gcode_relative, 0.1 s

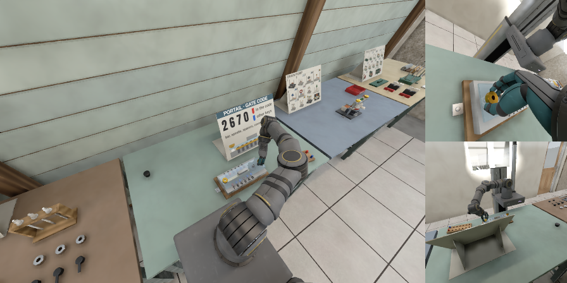R 297 -345 77, 0 2 -100, -68 74 2, 23, tips 13 20 104, 20 56 105, 5 56 106. Base. Camera 8 118 759, 59 -33 -74, -49 -87 0

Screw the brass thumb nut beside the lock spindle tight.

G91 G1 X-0.5 Y0.7 Z0.0 A0.0 B0.0 C-5.7 S7.8
M100 (thumb) 0.0 -1.7 0.1
M100 (index) 0.1 2.7 0.1
M100 (middle) -1.0 -1.7 0.4
